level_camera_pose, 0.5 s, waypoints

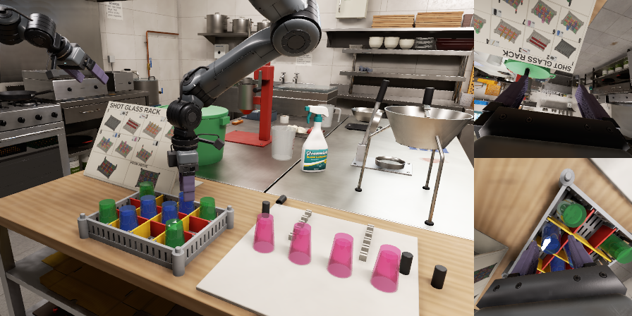R -125 358 803, 1 100 1, 31 1 -95, 58. L -475 91 1096, 30 64 71, -92 0 38, 94. Base. Camera 1307, 1 31 95, 100 -3 0
R469589451501600501531501405058 L381523524530564571408500538094 B500500500

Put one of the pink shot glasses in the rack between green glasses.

R504584430501600501530500405061
